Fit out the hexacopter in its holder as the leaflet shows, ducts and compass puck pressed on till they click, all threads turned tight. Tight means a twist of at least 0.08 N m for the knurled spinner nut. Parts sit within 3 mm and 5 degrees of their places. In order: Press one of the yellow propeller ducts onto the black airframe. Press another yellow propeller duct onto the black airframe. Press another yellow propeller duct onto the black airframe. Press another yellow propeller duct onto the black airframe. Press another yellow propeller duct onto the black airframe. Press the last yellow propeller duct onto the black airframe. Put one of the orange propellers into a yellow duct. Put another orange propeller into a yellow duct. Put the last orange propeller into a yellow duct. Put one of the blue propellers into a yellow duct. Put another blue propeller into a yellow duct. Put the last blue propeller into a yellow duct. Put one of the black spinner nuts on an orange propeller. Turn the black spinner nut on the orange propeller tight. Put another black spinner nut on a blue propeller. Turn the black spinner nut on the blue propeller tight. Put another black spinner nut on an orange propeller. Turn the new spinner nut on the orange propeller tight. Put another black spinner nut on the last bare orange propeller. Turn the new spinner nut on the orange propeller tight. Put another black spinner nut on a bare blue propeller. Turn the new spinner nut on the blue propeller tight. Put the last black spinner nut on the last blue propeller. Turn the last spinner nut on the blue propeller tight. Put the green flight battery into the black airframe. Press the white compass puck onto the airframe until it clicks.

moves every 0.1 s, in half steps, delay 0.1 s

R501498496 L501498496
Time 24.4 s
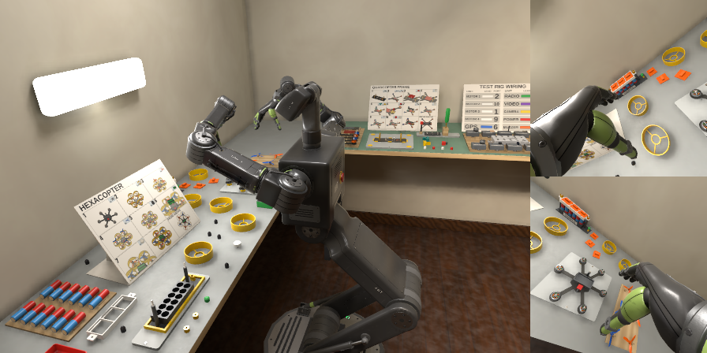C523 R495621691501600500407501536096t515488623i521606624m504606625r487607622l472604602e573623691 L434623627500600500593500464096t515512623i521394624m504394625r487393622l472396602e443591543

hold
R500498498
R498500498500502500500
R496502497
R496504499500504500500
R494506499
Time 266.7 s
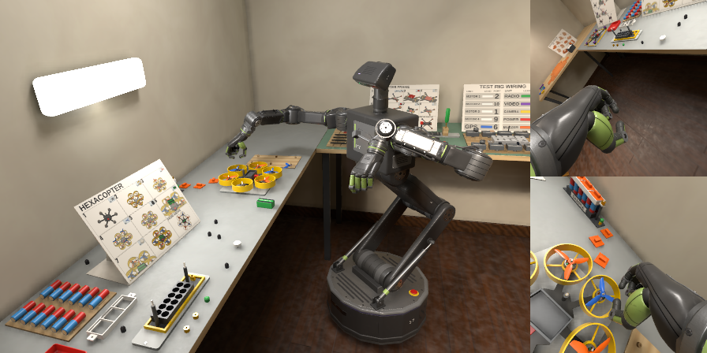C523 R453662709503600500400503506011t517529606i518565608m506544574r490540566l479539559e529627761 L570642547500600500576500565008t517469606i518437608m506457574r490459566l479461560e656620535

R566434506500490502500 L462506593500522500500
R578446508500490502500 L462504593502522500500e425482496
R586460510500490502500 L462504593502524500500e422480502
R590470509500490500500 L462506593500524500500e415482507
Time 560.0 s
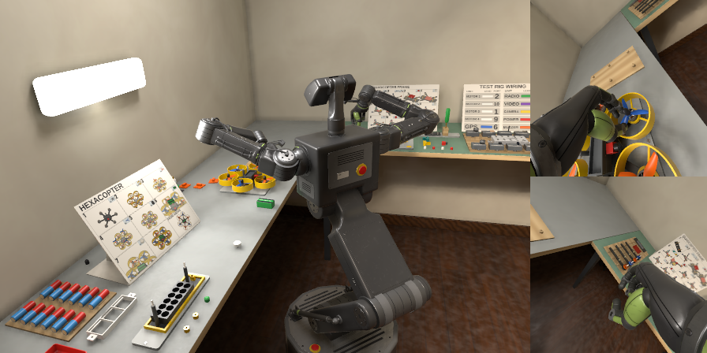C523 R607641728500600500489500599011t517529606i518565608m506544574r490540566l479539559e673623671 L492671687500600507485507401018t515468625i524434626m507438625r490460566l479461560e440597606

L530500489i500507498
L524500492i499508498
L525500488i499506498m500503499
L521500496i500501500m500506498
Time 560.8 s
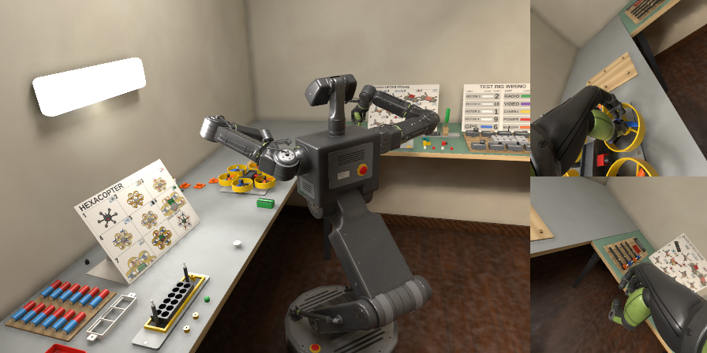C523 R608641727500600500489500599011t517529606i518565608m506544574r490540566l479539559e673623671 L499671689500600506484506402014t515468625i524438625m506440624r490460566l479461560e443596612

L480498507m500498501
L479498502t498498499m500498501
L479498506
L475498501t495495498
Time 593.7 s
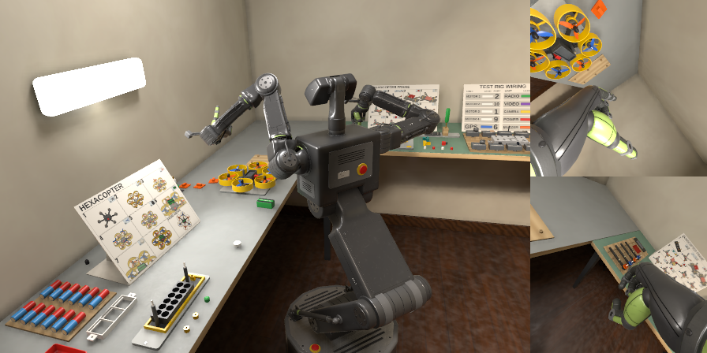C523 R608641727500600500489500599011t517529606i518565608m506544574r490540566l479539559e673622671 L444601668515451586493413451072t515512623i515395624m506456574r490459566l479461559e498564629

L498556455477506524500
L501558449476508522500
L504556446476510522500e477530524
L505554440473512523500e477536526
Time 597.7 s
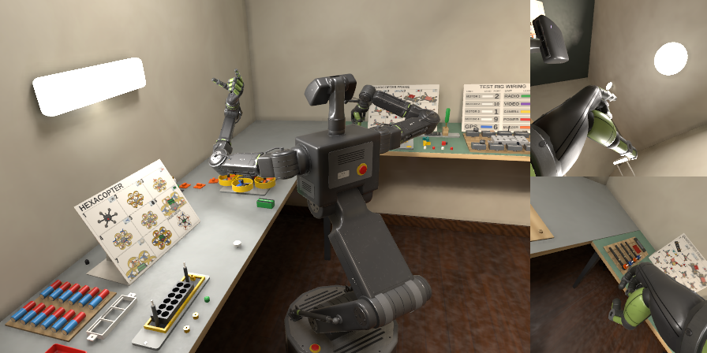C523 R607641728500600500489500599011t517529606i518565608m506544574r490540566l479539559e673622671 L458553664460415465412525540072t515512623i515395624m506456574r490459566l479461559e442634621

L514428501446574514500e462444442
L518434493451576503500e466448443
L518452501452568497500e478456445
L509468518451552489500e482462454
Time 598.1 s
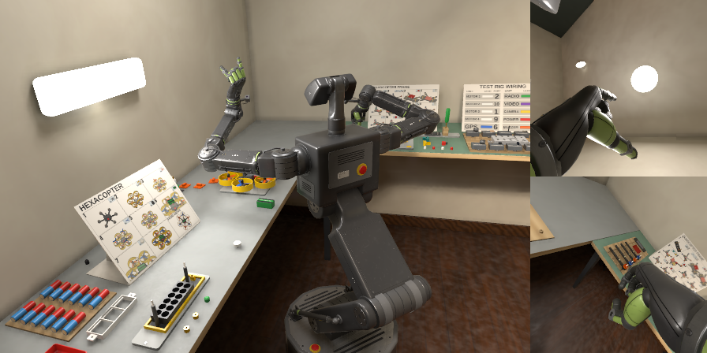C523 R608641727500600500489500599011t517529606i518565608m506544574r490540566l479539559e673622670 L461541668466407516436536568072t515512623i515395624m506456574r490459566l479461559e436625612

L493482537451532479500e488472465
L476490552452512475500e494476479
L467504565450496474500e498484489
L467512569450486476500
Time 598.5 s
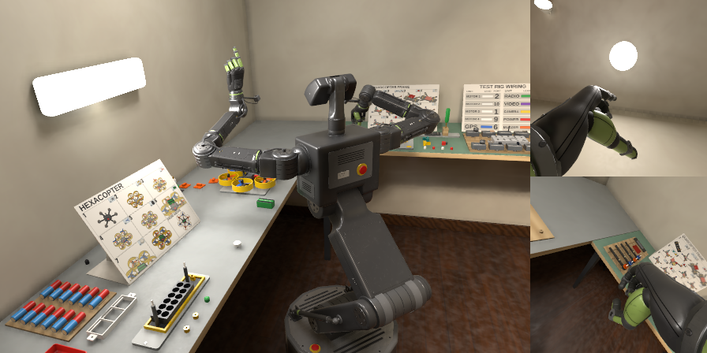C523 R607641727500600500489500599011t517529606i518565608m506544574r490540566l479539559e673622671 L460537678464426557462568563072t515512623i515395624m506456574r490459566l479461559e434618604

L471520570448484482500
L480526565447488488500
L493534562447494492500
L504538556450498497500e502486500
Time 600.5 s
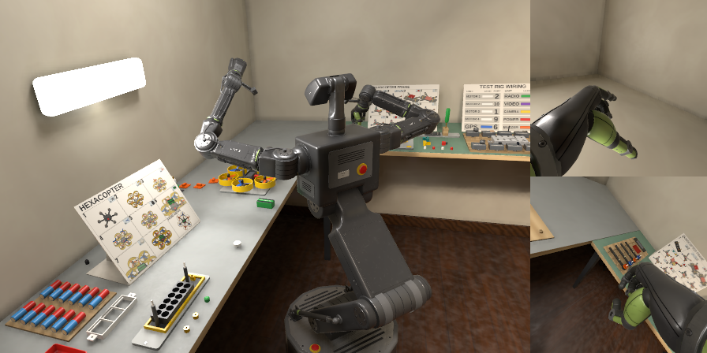C523 R608641727500600500489500599011t517529606i518565608m506544574r490540566l479539559e673622671 L464556711474531592453579460072t515512623i515395624m506456574r490459566l479461559e436611609

L425524425482496499500
L414540415478488498500
L417546413476484496500
L426548415476482496500
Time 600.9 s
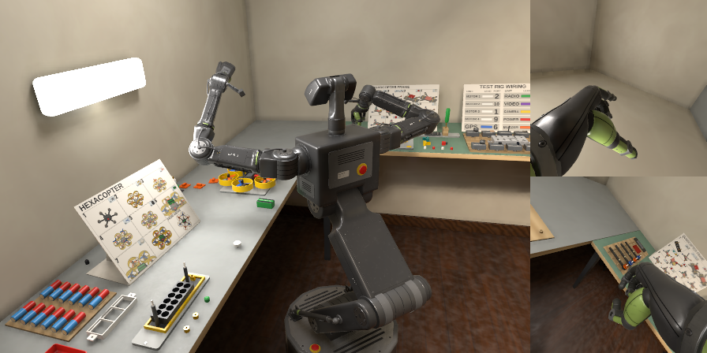C523 R607641727500600500489500599011t517529606i518565608m506544574r490540566l479539559e673622671 L449562696473543586455573449072t515512623i515395624m506456574r490459566l479461559e432614596

L435548413476482496500
L441548412476482496500
L447548413476484496500e501504417
L455546412477484494500
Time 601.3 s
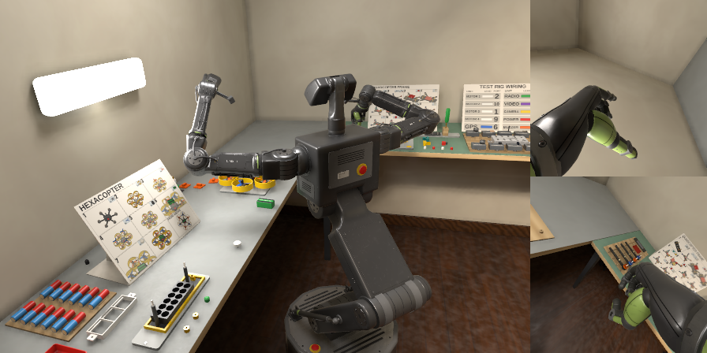C523 R607641727500600500489500599011t517529606i518565608m506544574r490540566l479539559e673622671 L434574677464558573465565432072t515512623i515395624m506456574r490459566l479461559e430617577

L464544412479484494500
L469544415479486494500
L475544418479488494500
L481542419479488494500
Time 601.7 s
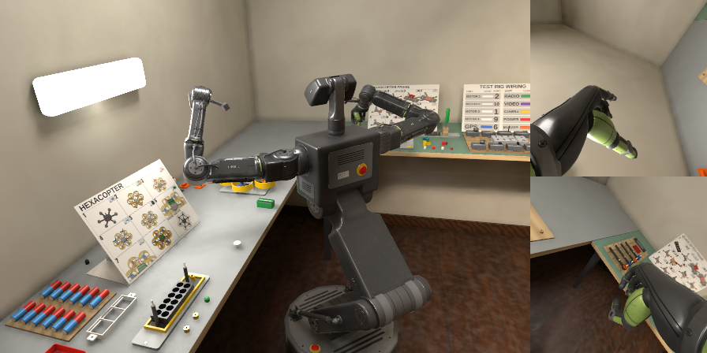C523 R607641727500600500489500599011t517529606i518565608m506544574r490540566l479539559e673622671 L425585657459570558477554419072t515512623i515395624m506456574r490459566l479461559e432619560

L484540422481488494500
L488540422481488492500
L494540426481488492500
L496538432481490492500
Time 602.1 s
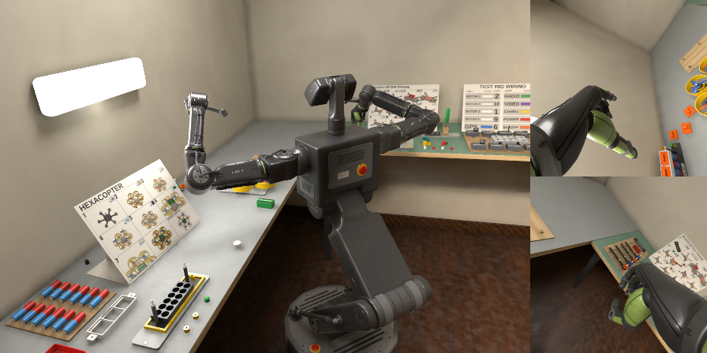C523 R607641727500600500489500599011t517529606i518565608m506544574r490540566l479539559e673622671 L422594638458580544487542410072t515512623i515395624m506456574r490459566l479461559e436621546

L499540439481492492500
L502544445481494490500
L507550450482496488500
L510554459482498486500
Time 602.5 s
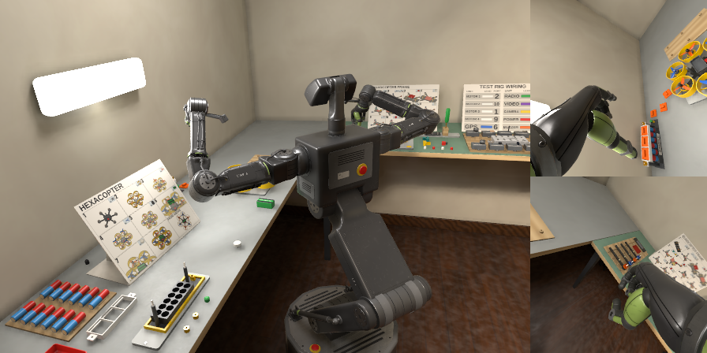C523 R607641727500600500489500599011t517529606i518565608m506544574r490540566l479539559e673622671 L422604624461587529495530405072t515512623i515395624m506456574r490459566l479461559e442623535

L511556465481500484500
L511560472481502482500
L515562476481504482500
L518560481483506481500
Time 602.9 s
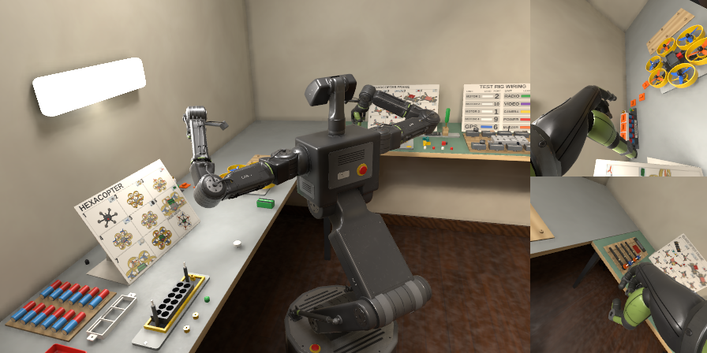C523 R607641727500600500489500599011t517529606i518565608m506544574r490540566l479539559e673622671 L425619614473595515498515401072t515512623i515395624m506456574r490459566l479461559e449623526

L517556483487506481500
L515548485489504482500
L515542486491504484500
L514536488490504486500
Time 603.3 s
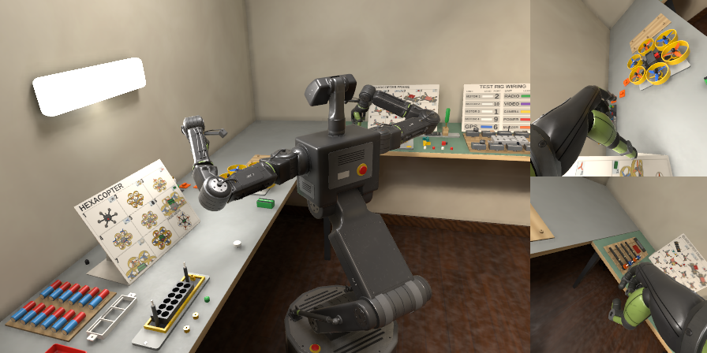C523 R607641727500600500489499599011t517529606i518565608m506544574r490540566l479539559e673622671 L429630610485599507496507400072t515512623i515395624m506456574r490459566l479461559e452623523

L514530490492502486500
L512524492494500489500
L510520492496502491500
L507516493497502493500
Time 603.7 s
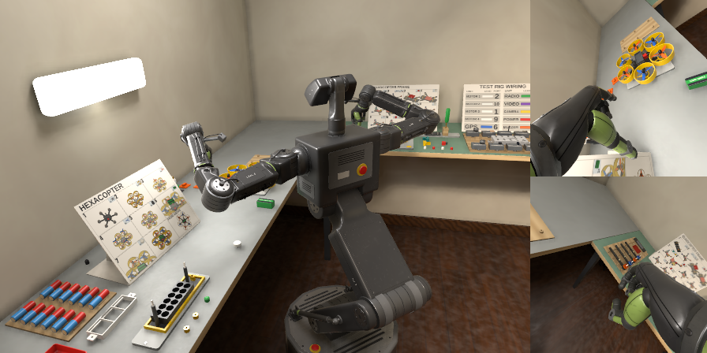C523 R607641727500600500489499599011t517529606i518565608m506544574r490540566l479539559e673622671 L432637607495600502494502400072t515512623i515395624m506456574r490459566l479461559e455623521

L505512495497500493500
L504506499
L502502500
hold
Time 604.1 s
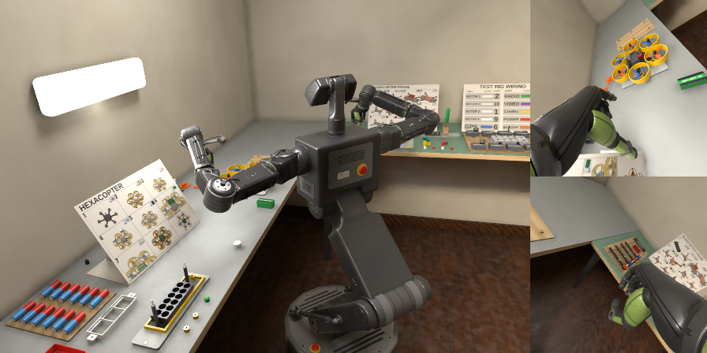C523 R607641727500600501489499599011t517529606i518565608m506544574r490540566l479539559e673622671 L434640606500600500494500400072t515512623i515395624m506456574r490459566l479461559e456623520

hold
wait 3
L499500506
hold
hold
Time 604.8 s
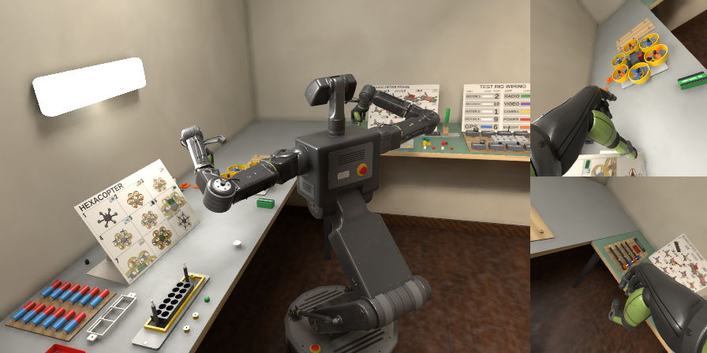C523 R607641727500600501489499599011t517529606i518565608m506544574r490540566l479539559e673622671 L434641606500600500494500400072t515512623i515395624m506456574r490459566l479461559e456623520

hold
hold
B497503499
B492507498
B487511497
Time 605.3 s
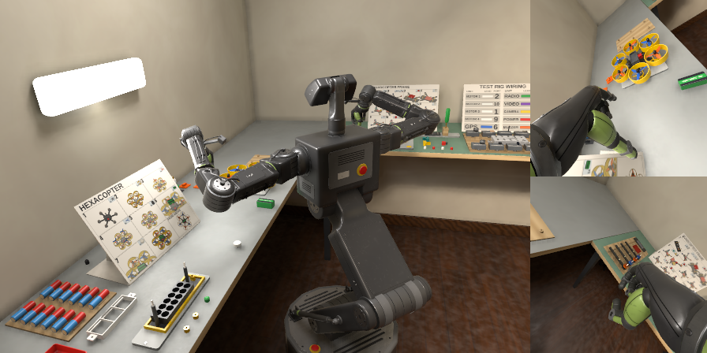C523 R608641726500600500490500599011t517529606i518565608m506544574r490540566l479539559e673622670 L434641606500600500493500400072t515512623i515395624m506456574r490459566l479461559e455623519

B483515496
B478520495
B474523494
B470527494
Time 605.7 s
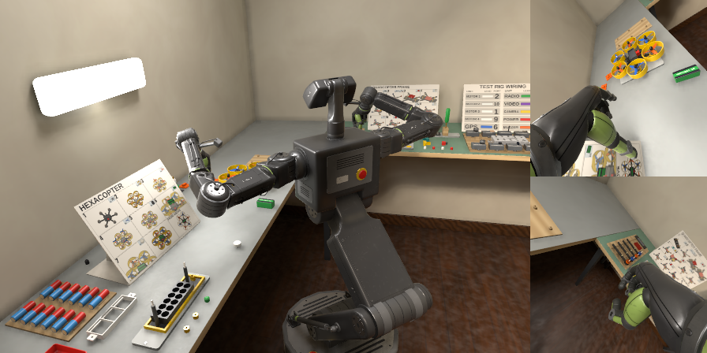C523 R606641715500600500491500600011t517529606i518565608m506544574r490540566l479539559e671622659 L431641597500600500492500400072t515512623i515395624m506456574r490459566l479461559e452623511

B466530493
B463533491
B460536490
B456540490
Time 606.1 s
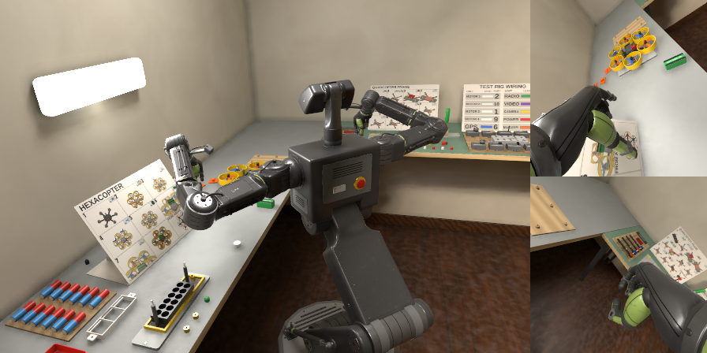C523 R604641694500600500493500600011t517529606i518565608m506544574r490540566l479539559e668622638 L425641580500600500490500401072t515512623i515395624m506456574r490459566l479461559e445623495

B454542490
B452543489
B450544488
B448546488
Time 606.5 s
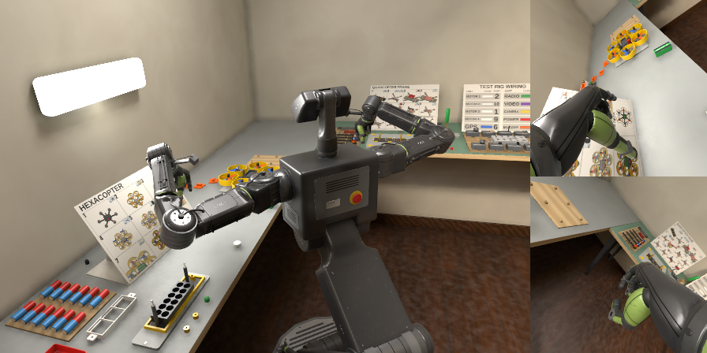C523 R599641665500600501497499600011t517529606i518565608m506544574r490540566l479539559e661622608 L417641558500600500486500401072t515512623i515395624m506456574r490459566l479461559e434623473

B447548488
B448548488
B446549487
B447547488
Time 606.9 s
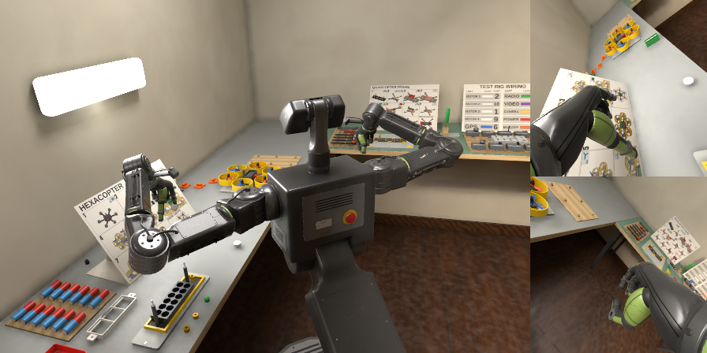C523 R593641633500600501501499600011t517529606i518565608m506544574r490540566l479539559e653622574 L407641533500600500483500402072t515512623i515395624m506456574r490459566l479461559e420623447

B447547488
B449547488
B450546488
B452543489
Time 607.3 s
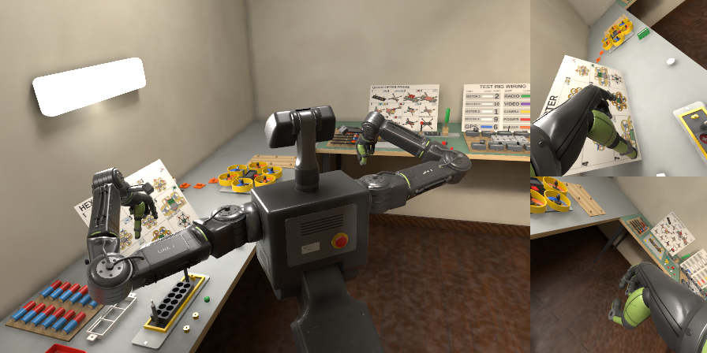C523 R584641598500600501505499600011t517529606i518565608m506544574r490540566l479539559e641622533 L395641506500600500479500402072t515512623i515395624m506456574r490459566l479461559e403623417

B454541490
B457539490
B459536491
B463533491
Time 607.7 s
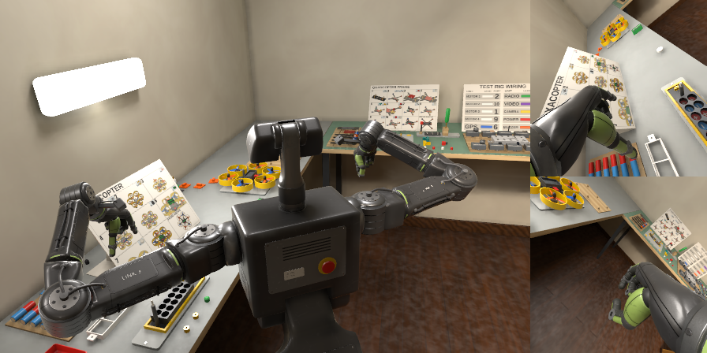C523 R578641575500600501507499600011t517529606i518565608m506544574r490540566l479539559e634622512 L386641488500600500476500403072t515512623i515395624m506456574r490459566l479461559e393623401

B466530492
B471526493
L503498505 B474523494
B479519495
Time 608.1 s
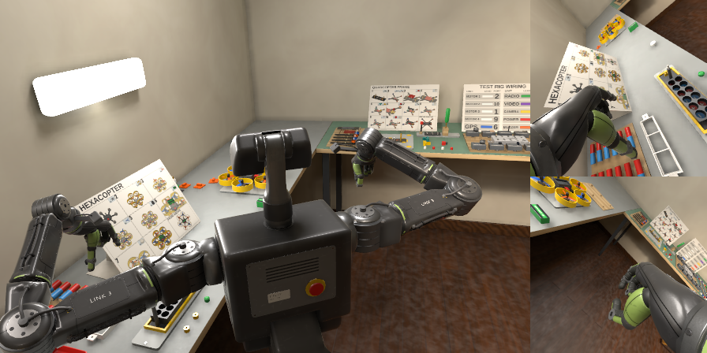C523 R572640556500600501510499600011t517529606i518565608m506544574r490540566l479539559e626622491 L378641474500600500474500404072t515512623i515395624m506456574r490459566l479461559e383623386

B483515496
B488511498
B492507499
hold
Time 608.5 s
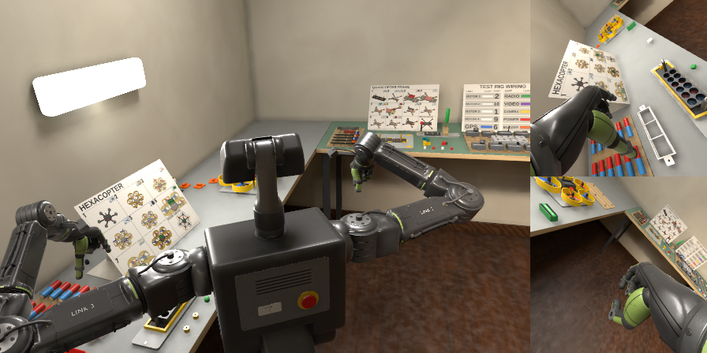C523 R569641548500600501511499599011t517529606i518565608m506544574r490540566l479539559e622622480 L374641467500600500473500404072t515512623i515395624m506456574r490459566l479461559e377623378

hold
hold
L482512509500502502500t500489501i500511501
L461528513501502504500
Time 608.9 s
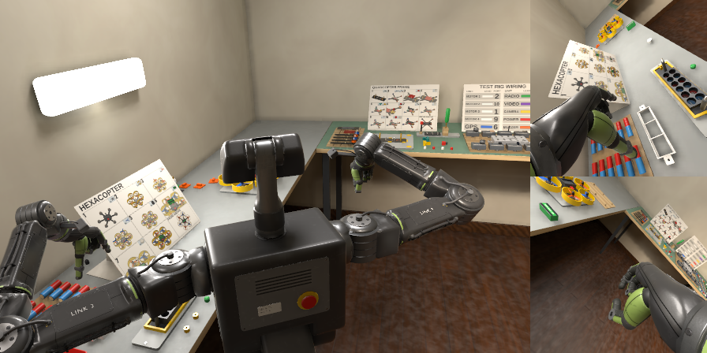C523 R569641548500600500511500599011t517529606i518565608m506544574r490540566l479539559e622622479 L373642467499600500472500404067t515509624i515398625m506456574r490459566l479461559e377623378

L445542520505506507500t500486501i500514501
L434548524504508511500t500488500i500513500
L430552528504508513500t500487500i500513500
L431552530506508513500t500488500i500511500
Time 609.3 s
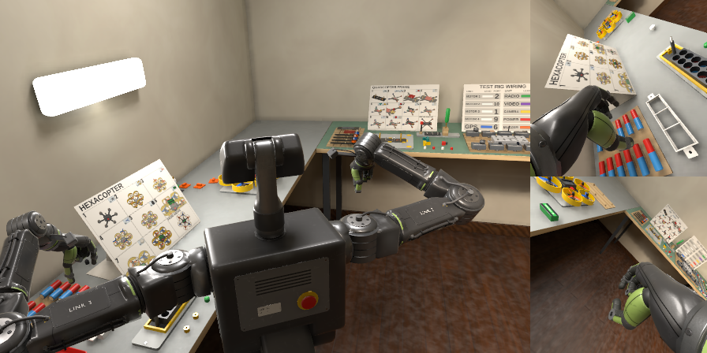C523 R569641547500600501511499599011t517529606i518565608m506544574r490540566l479539559e622622479 L361650471493600503468500405044t515494625i515415625m506456574r490459566l479461559e375623380

L433550530506508513500t500489500i500512500
L435548535506510513500t500490500i500512500
L435544543506510513500t500491500i500507500
L436540549506508513500t500491500i500505500
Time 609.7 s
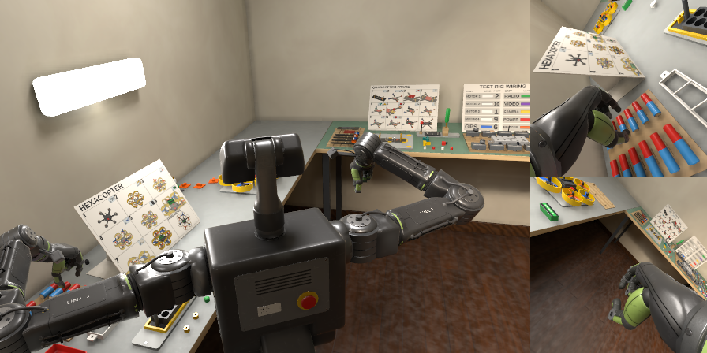C523 R569641547500600501511499599011t517529606i518565608m506544574r490540566l479539559e622622479 L343663480483598508460501408021t515479625i516430625m506456574r490459566l479461559e370623388

L441534556506508513500t500499499i500504499
L445530563506508513500t500495498i500510498m500500498r500500498l500499498
L449524568506508513500t500498500i500502500m499500500r500501500l501500500
L453520566504508513500t500493499i500504499m500500499r500500499l501500499
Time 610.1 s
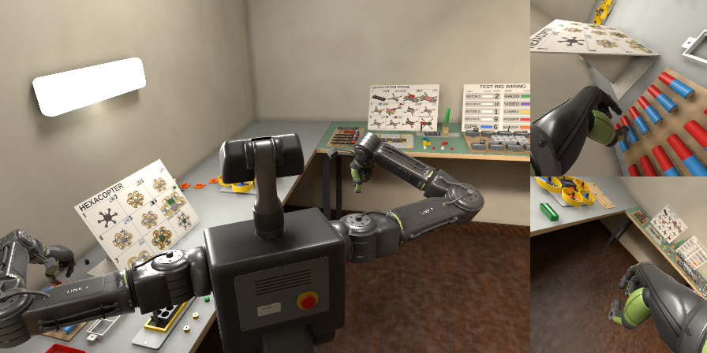C523 R569641547500600501511499599011t517529606i518565608m506544574r490540566l479539559e622622479 L330670494475596513454501411012t515473623i516437624m506456573r490460565l479461558e365624402

L463514554502506509500t500500501i500496501m500500501r500500501l500500501
L474510540503504505500i499497501
L488502520
L497498506
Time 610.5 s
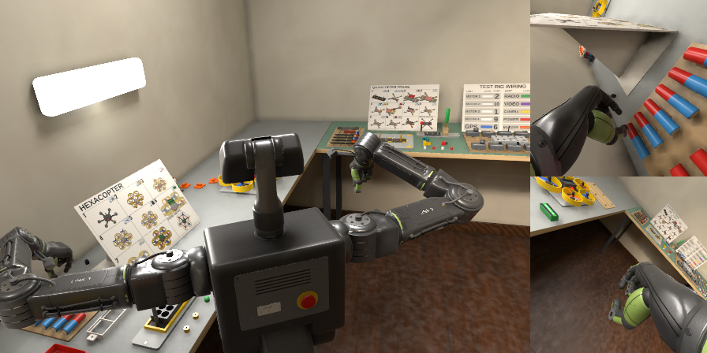C523 R569641548500600500511500599011t517529606i518565608m506544574r490540566l479539559e622622479 L324673503472595516451500413013t515473624i515434625m506457574r490460566l479461559e363625412

hold
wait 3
L502498498
L503496496
hold
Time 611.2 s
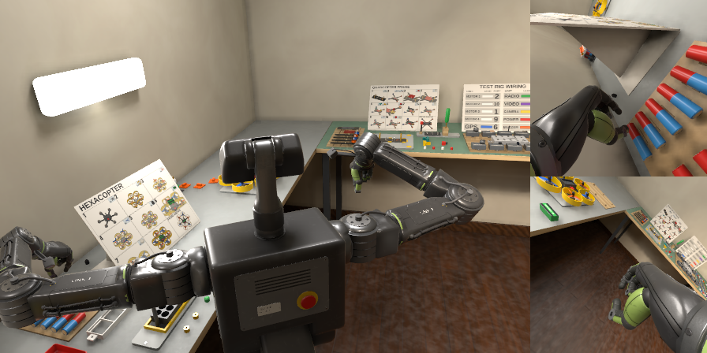C523 R569641548500600500511500599011t517529606i518565608m506544574r490540566l479539559e622622479 L324673503472595516452500412013t515473624i515434626m506457574r490460566l478461559e363625412

hold
hold
L498502522
L498506544
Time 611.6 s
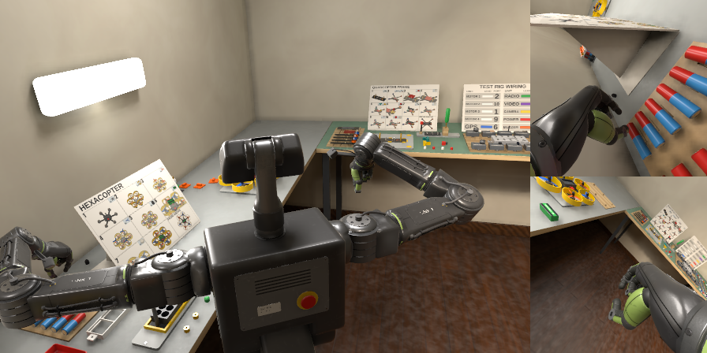C523 R569641548500600500511500599011t517529606i518565608m506544574r490540566l479539559e622622479 L324672503472595516452500412013t515473624i515434626m506457574r490460566l478461559e363625412

L497510560
L498512567
L504512568500500502500
L510512565e503500560
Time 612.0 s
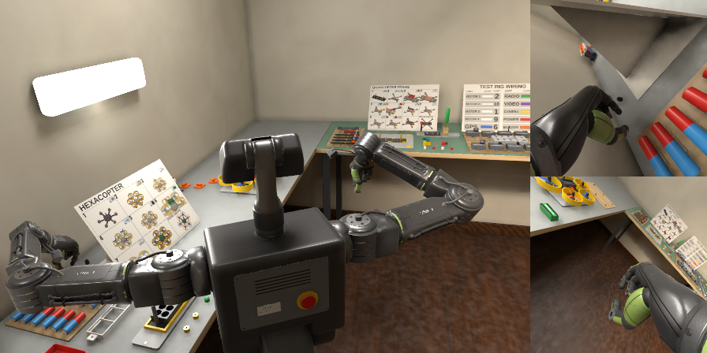C523 R569641548500600500511500599011t517529606i518565608m506544574r490540566l479539559e622622479 L323675516472595516452500413013t515473624i515434626m506457574r490460566l478461559e362627424

L516512564
L519512561
L519512548
L516506536
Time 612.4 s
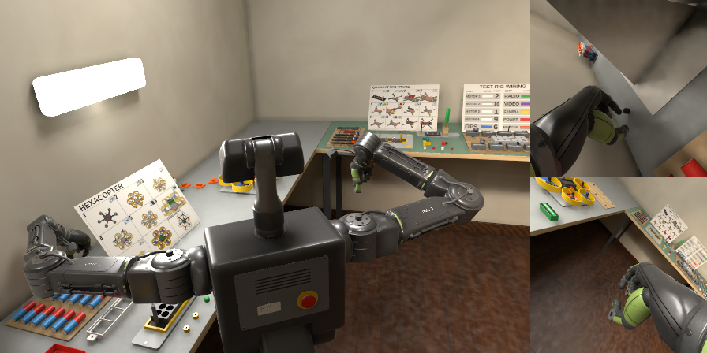C523 R569641548500600500511500599011t517529606i518565608m506544574r490540566l479539559e622622478 L327679530472595515451500413013t515473624i515434626m506457574r490460566l478461559e363628438

L509500518
L501498504
hold
hold
L503504496
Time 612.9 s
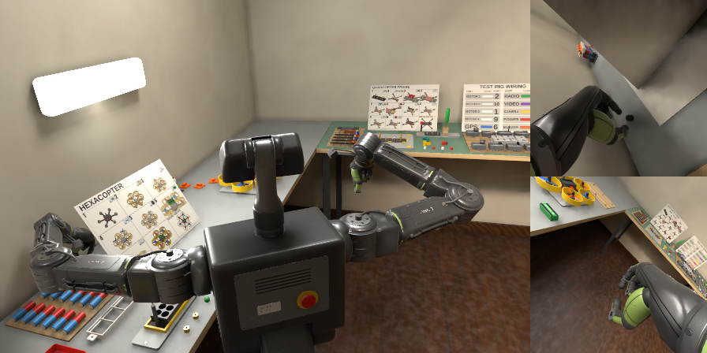C523 R569641548500600500511500599011t517529606i518565608m506544574r490540566l479539559e622622478 L328679534471595516452500412013t515473624i515434626m506457574r490460566l478461559e364628442

L503510494
L503514494
L503514496
L502512498
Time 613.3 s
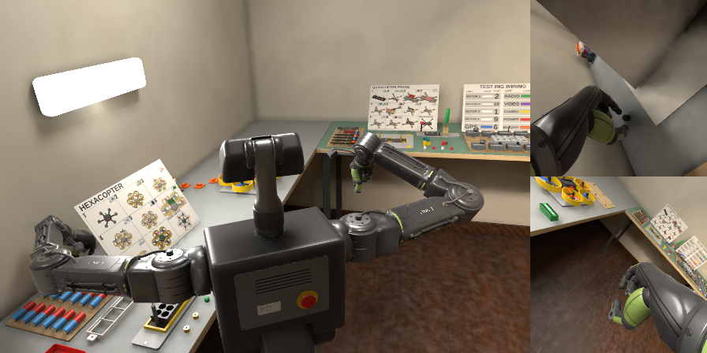C523 R569641548500600500511500599011t517529606i518565608m506544574r490540566l479539559e622622478 L328682533471595516452500413013t515473624i515434626m506457574r490460566l478461559e364629441

L502512498
hold
Li500499500
hold
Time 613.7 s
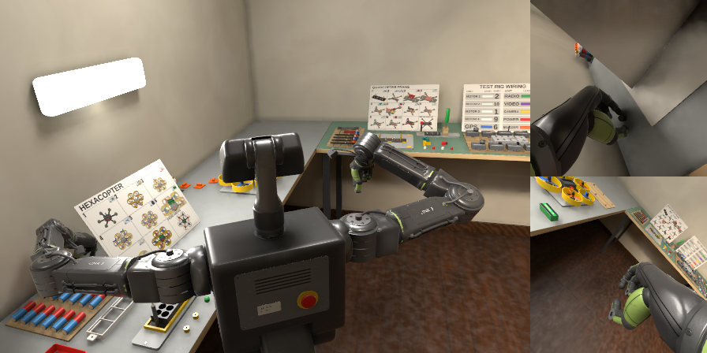C523 R569641548500600500511500599011t517529606i518565608m506544574r490540566l479539559e622622478 L328684533471594516452500412013t515473624i515434625m506456574r490460566l478461559e364630441

hold
Li500499500
L503500496
hold
L502500498
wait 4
L502498498t500495500i500504500
hold
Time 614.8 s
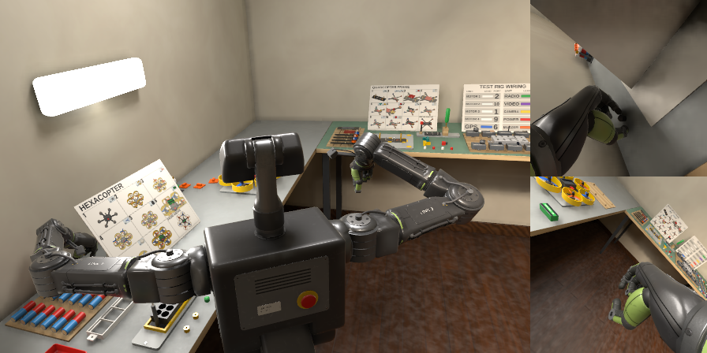C523 R569641548500600500511500599011t517529606i518565608m506544574r490540566l479539559e622622478 L329684533471594516452500412014t515473624i515433625m506456574r490460566l478461559e364630441

Lt500495500i500505500
Lt500496500i501505500
Lt500496500i501505500
Lt500496500i501506500
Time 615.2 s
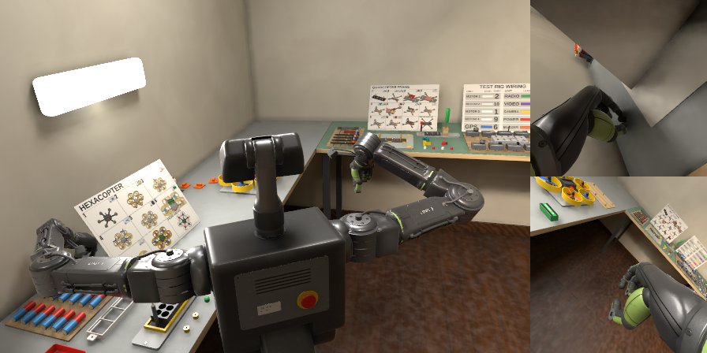C523 R569641548500600500511500599011t517529606i518565608m506544574r490540566l479539559e622622478 L329684533471595516452500413005t515467624i515438626m506456574r490460566l478461559e364630441

Lt500495500i501506500
Lt500497499i500504499
Lt501493497i501508496m500500498r500500498l501500498
Lt501490496i502511495m500500497r500500497
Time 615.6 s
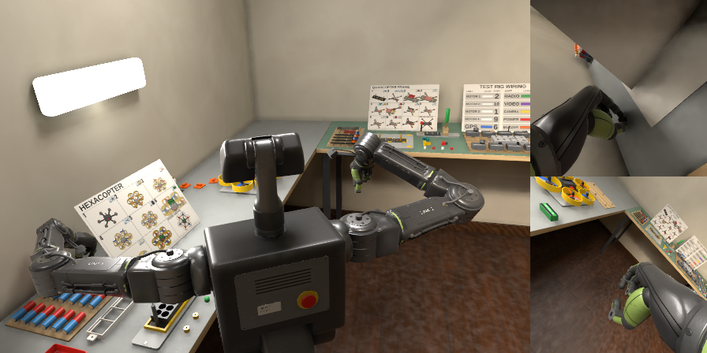C523 R569641548500600500511500599011t517529606i518565608m506544574r490540566l479539559e622622478 L329684533471594516452500413002t515466625i516440627m506456574r490460566l478461559e364630440

Lt501493498i501506498m500500497l501500497
Lt500496499i500503499m500500497r500500497
Lm500500497r500500497l500500498
Lm500500497l500499498
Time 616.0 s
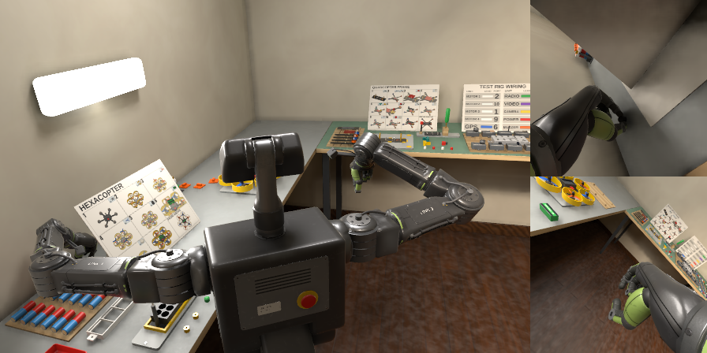C523 R569641548500600500511500599011t517529606i518565608m506544574r490540566l479539559e622622479 L329684533471595516452500412002t515466624i516441625m506456571r490460562l479461556e364630440

Lr499499499
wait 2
L500496500
L500492500
L500486498
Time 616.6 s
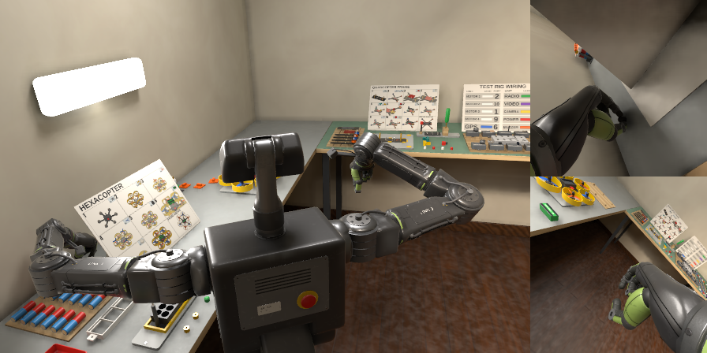C523 R569641548500600500511500599011t517529606i518565608m506544574r490540566l479539559e622622478 L329684533471595516452500413002t515466624i516441625m506456568r490459560l479460554e364630441

L501484494
L498482489
L494482487
L496486489
